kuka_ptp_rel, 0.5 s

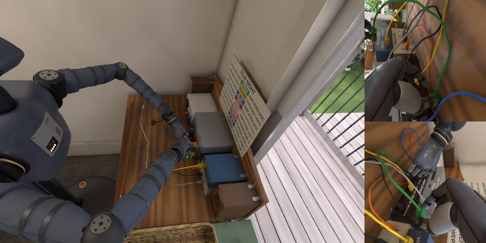R joints 95 25 -112 87 73 -17 -26, 651 9 139, 65 5 -76, -3 100 4, 7, tips 14 30 125, 15 60 126, 7 45 63, -10 43 56, -22 42 51. L joints 77 43 -103 82 92 -15 -65, 663 172 30, 63 6 -77, -10 100 0, 9, tips 15 -30 124, 15 -64 125, 6 -44 74, -10 -40 66, -22 -39 59. Torso joints 677. Base. Camera 501 -439 870, 14 66 -74, 99 -12 9

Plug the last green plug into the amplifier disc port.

R: PTP_REL {A1 2.08, A2 -2.68, A3 -1.24, A4 -0.82, A5 0.75, A6 -4.97, A7 -0.56}
R: GRIP(0.0)
L: PTP_REL {A1 -0.01, A2 0.07, A3 -0.02, A4 0.12, A5 -0.15, A6 0.06, A7 0.16}
L: GRIP(9.2)
